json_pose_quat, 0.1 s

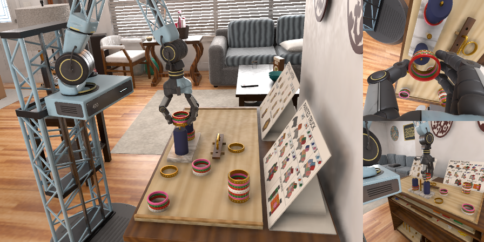R 484 83 190, 1 1 -100, 87 49 1, 66, tips 0 -43 175, 30 37 177, 0 46 178, -30 32 178. Base. Camera 1045 -1046 723, -41 82 -40, 91 41 -7
{"arm": {"position": [0.484, 0.083, 0.190], "rotation": [0.002, 0.505, 0.863, 0.006], "gripper": 0.066, "thumb": [0.000, -0.043, 0.175], "index": [0.030, 0.037, 0.177], "middle": [0.000, 0.046, 0.178], "ring": [-0.030, 0.032, 0.178]}, "base": [0.000, 0.000, 0.000]}

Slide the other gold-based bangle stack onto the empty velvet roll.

{"arm": {"position": [0.482, 0.080, 0.182], "rotation": [0.003, 0.506, 0.863, 0.003], "gripper": 0.051, "thumb": [0.000, -0.030, 0.173], "index": [0.030, 0.035, 0.177], "middle": [0.000, 0.036, 0.176], "ring": [-0.030, 0.021, 0.175]}}
